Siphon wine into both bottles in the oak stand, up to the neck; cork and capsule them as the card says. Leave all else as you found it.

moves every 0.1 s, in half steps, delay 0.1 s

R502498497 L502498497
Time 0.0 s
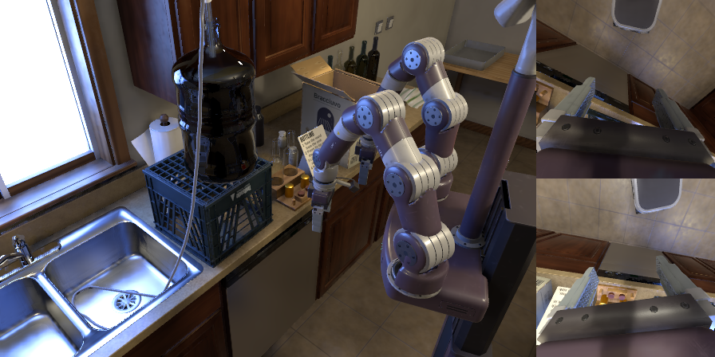C536 R590721561500600500464500407094e610603533 L544723502500600500464500407094e567612464

B502503498
B506509494
B511518487
L493500493 B517527481
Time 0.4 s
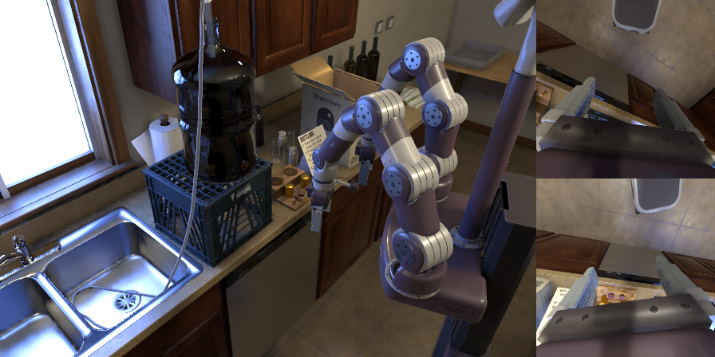C536 R588721558499600500461500408094e608603530 L541723501499600499461499408094e564612462

B523535476
R492498495 B527541471
B531546467
B534550464
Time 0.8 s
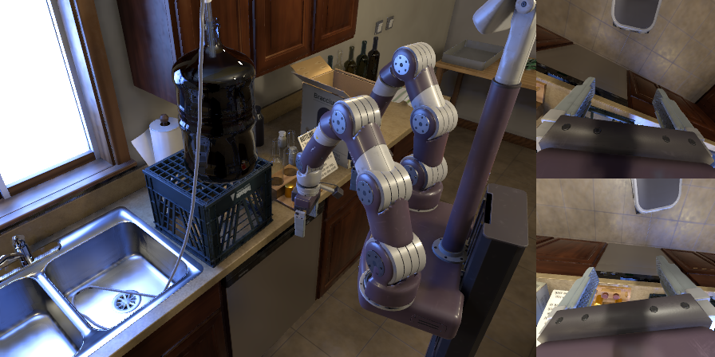C536 R579721549500600501454500411094e596603519 L527723495500600500454500411094e546612456

B536553462
L500500500 B537555462
B536554462
B534552463
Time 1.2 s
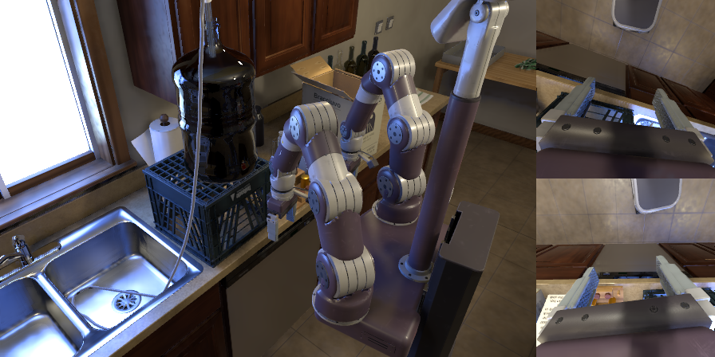C536 R564721536500600501443500418094e579603506 L505723490500600500443500418094e522612449

B532549465
B529544469
B525537474
B520530479
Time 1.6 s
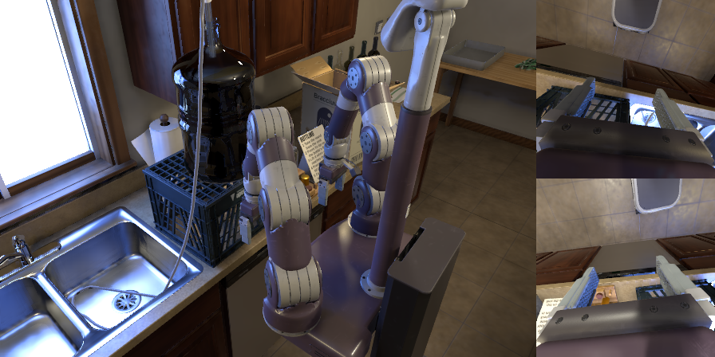C536 R552721529500600501435501424094e564603497 L490723488500600500436500423094e502612445

B515523484
B509514490
hold
hold
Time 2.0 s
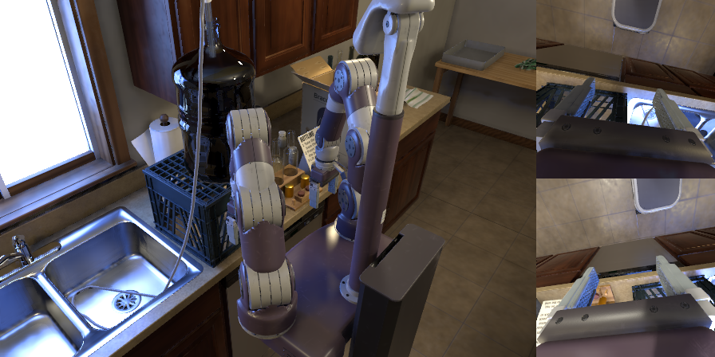C536 R549721527500600501434501425094e559603494 L485723487500600500434500425094e495612445

hold
hold
hold
hold
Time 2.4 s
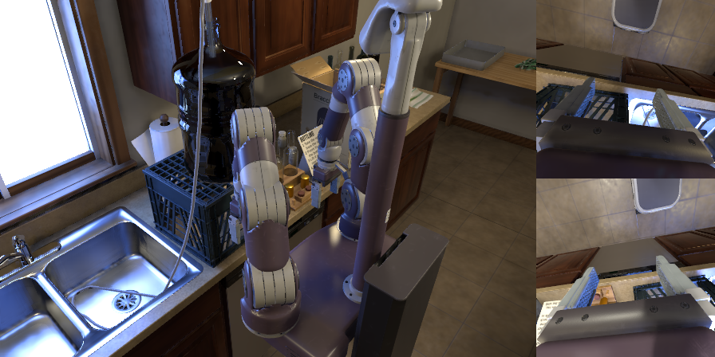C536 R550721527500600500434500425094e559603494 L487723488500600500434499425094e495612445

hold
hold
hold
E503499
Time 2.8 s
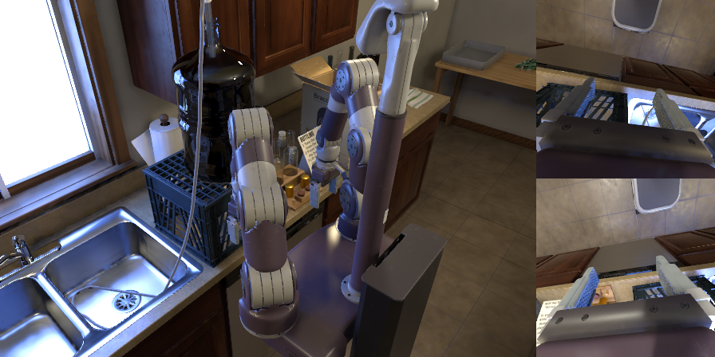C536 R550721527500600500434500425094e559603494 L486723488500600500434500425094e495612445

E521496
E551489
E585482
E609477
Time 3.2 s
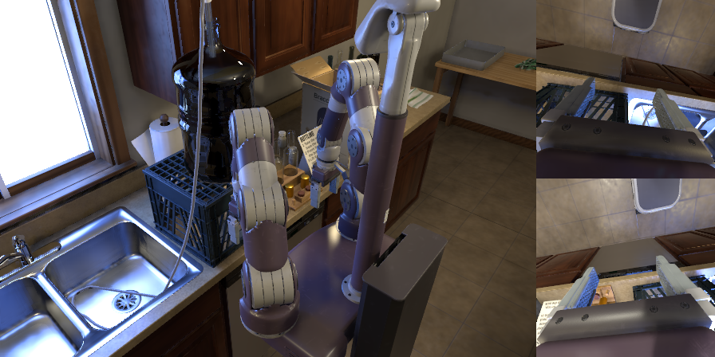C536 R550721527500600500434500425094e559603494 L486723488500600500434500425094e495612445

E617476
E606478
E578484
hold
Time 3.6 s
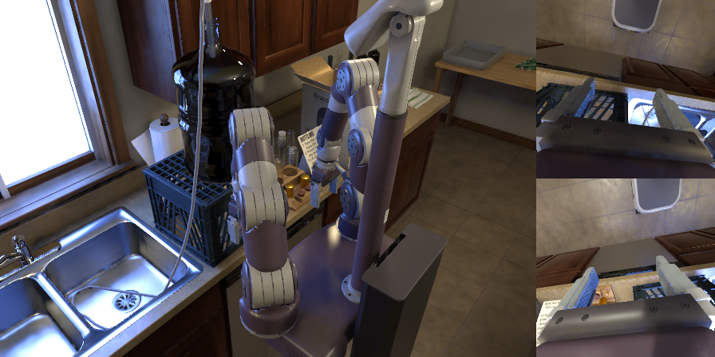C536 R550721527500600500434500425094e559603494 L487723488500600500434500425094e495612445

hold
hold
hold
hold
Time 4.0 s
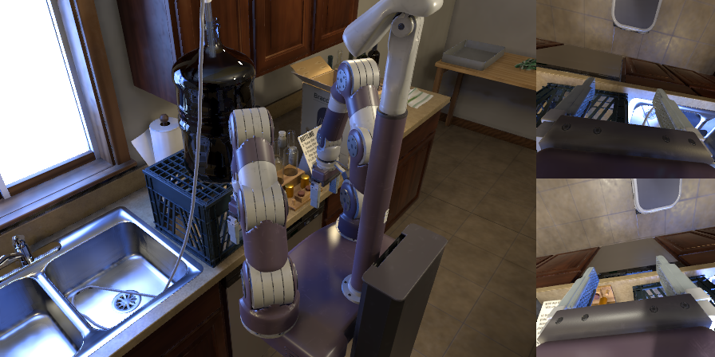C536 R550721527500600500434500425094e559603494 L487723488500600500434500425094e495612445

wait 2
R528494497500508500500 L484496477500502500495
R559488497500518500500 L467492454500502500487
R583482495500528500500 L455486436
R599480494499534498500 L445484423500502500492
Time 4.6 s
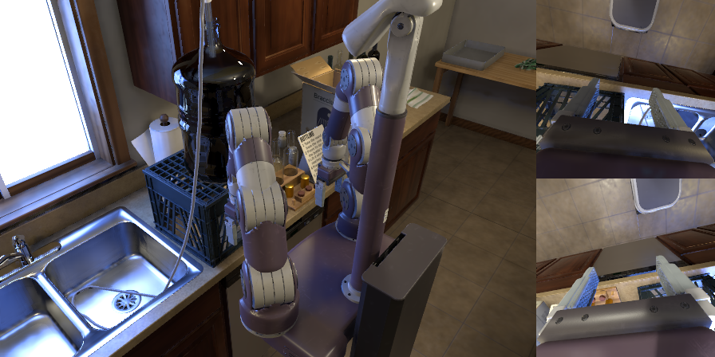C536 R558720528499600500427500432094e564602492 L482722482500600500433500426081e492609439

R607480495500536497500 L439486418500500500500
R605482496500534497500 L438486419498498501491
R589484498500528497500 L439484421498496501500
R570488499499522496500 L439486421498492501492
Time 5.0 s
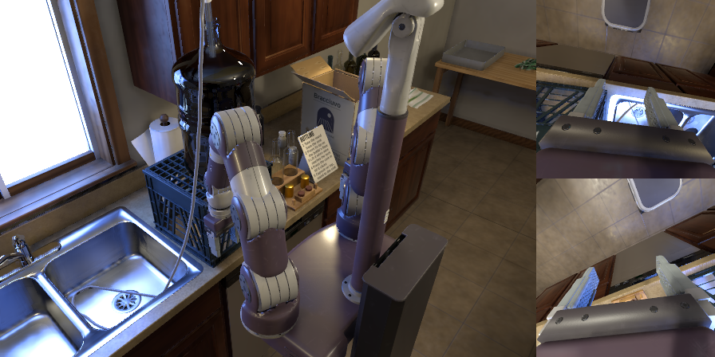C536 R581716527498600501412499453094e572601489 L469719465501600500434501425064e487604428

R540492498 L438486419498490501500
L438486419500490503492
L438486419500490503500
L439486421497488502492
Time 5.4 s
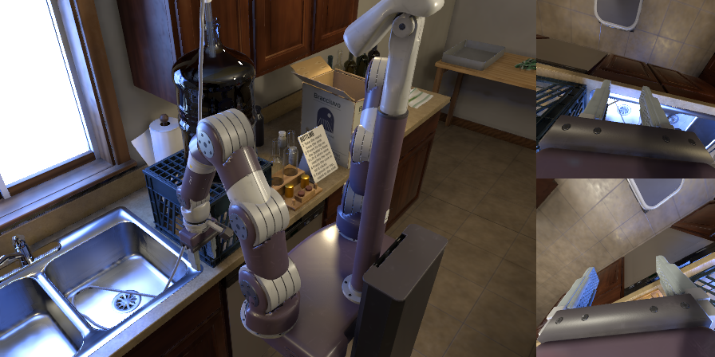C536 R588715527500600500409500459094e574601489 L455716447501600501439502421048e483602417

R500498497500502500500 L439486421497488502500
L440486423498488501495
R502498499500500500500 L448488434498490501500
L461492449497492502500
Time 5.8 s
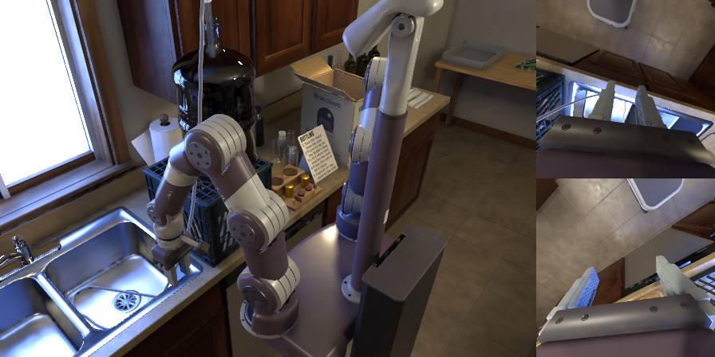C536 R588714527500600500409500460094e574601489 L441713429501600502447502415035e480601409

R500500500 L479494471
L493498490
hold
hold
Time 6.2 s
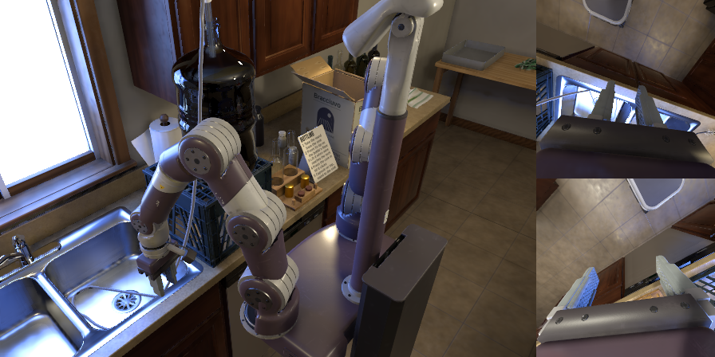C536 R588715527500600500409500459094e574601489 L439712425500600501449500414035e479601408

L499498498 B501500500
B507502500
B519505500
B532509500
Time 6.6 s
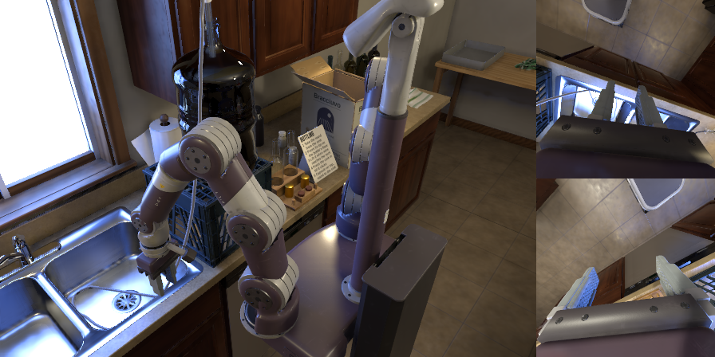C536 R587715528499600500409500459094e570601491 L438712426499600500449500414035e475601410

B542512500
B550514500
B556516501
B558516501
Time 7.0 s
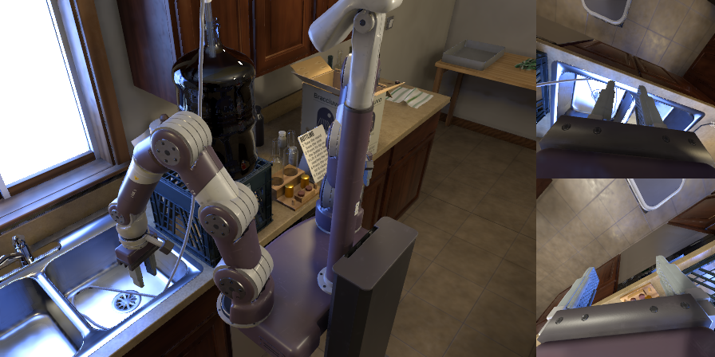C536 R567715537500600500409500459094e550601501 L418712435500600500449500414035e455601420

B556515500
B551514500
B542512500
B531509500
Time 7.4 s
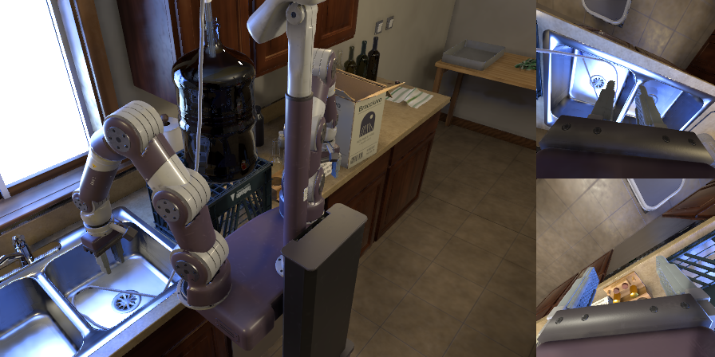C536 R544715548500600500409500459094e529601511 L395712446500600500449500414035e434601430

L508496494500500500500 B519506500
hold
hold
hold
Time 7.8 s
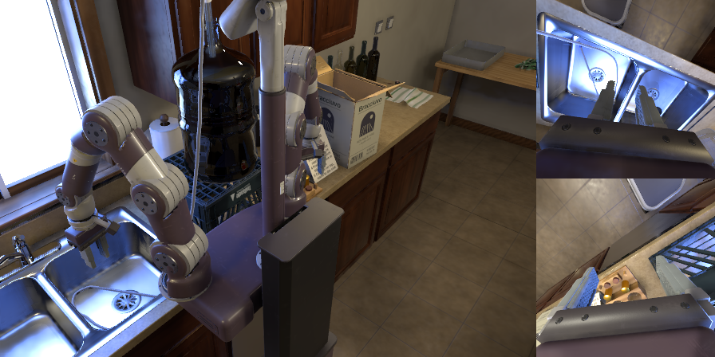C536 R538714550500600500409500459094e525601512 L389712448500600500449500414035e430601431

hold
hold
hold
hold
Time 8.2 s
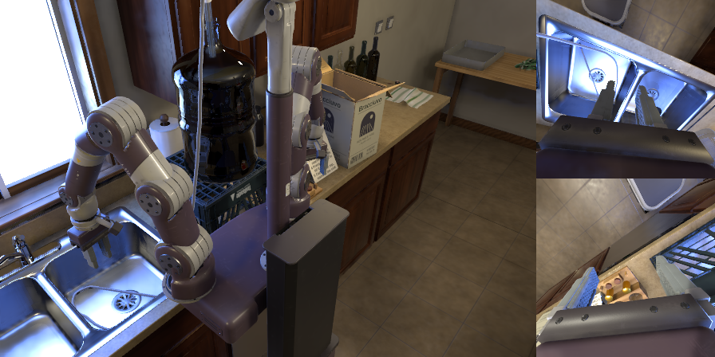C536 R538715551500600500409500459094e525601513 L389712449500600500449500414035e430601432

hold
hold
R503500498 L503500498
R500506500e500508500 L500506500e500508500
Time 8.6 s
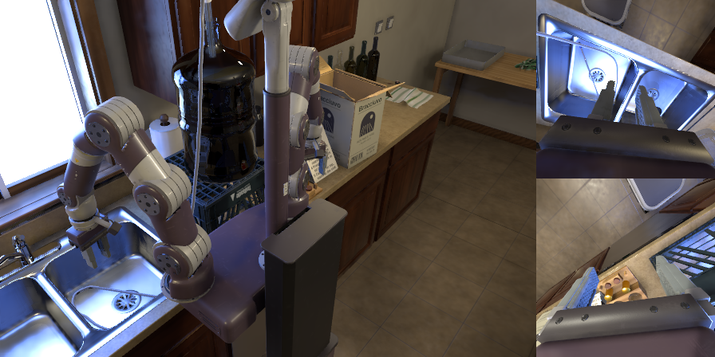C536 R539715550500600500409500459094e525601513 L389712448500600500449500414035e430601432

R497516500e500518500 L500516500e500518500
R499526498e499528498 L499526498e502528499
R502534499e500536500 L499536498e500536500
R502544499e501542504 L500544500e497542502
